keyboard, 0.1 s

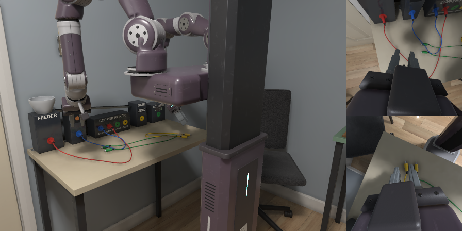R 58 380 1269, 55 83 -10, -17 -1 -98, 26. L -378 292 968, -24 82 52, 91 0 42, 27. Base. Camera 455, 0 26 96, 100 0 0

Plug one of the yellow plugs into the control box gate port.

R> f1 s1
